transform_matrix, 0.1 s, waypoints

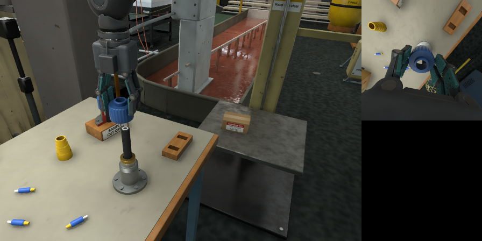R 818 -247 230, 1 0 -100, -83 -56 -1, 57. Camera 346 19 513, 60 -60 -53, -69 -72 4
matrix: 0.563 -0.826 0.011 0.818 -0.827 -0.563 0.002 -0.247 0.005 -0.010 -1.000 0.230; gripper: 0.057

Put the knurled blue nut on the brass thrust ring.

matrix: 0.872 -0.490 0.004 0.767 -0.490 -0.872 0.002 -0.234 0.002 -0.004 -1.000 0.234; gripper: 0.048
